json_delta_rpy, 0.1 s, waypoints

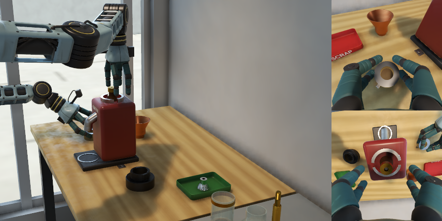R 561 -16 242, 0 0 -100, 24 97 0, 89, tips 18 -52 131, 19 53 131, -19 53 132, -19 -52 131. L 560 181 39, 66 -47 -58, -58 -81 0, 18, tips 19 18 129, 19 -16 128, -19 -32 131, -19 33 131. Base. Camera -90 -1253 642, 53 78 -33, 83 -56 1

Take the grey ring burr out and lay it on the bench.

{"right": {"rotation": {"roll": 0.1, "pitch": -0.1, "yaw": 0.1}, "thumb": {"thumb_x": 0.1, "thumb_y": -0.4, "thumb_z": 0.0}, "index": {"index_x": 0.0, "index_y": 0.6, "index_z": 0.0}}, "left": {"position": {"x": 0.5, "y": 0.8, "z": -0.8}, "grip": 0.00, "thumb": {"thumb_x": 0.0, "thumb_y": -13.8, "thumb_z": -5.5}, "index": {"index_x": 0.0, "index_y": 20.7, "index_z": -10.6}, "middle": {"middle_x": 0.0, "middle_y": 37.4, "middle_z": -13.8}, "ring": {"ring_x": 0.0, "ring_y": -37.4, "ring_z": -12.8}}, "base": {"forward": 0.1, "left": 0.5, "turn_left": 0.0}}
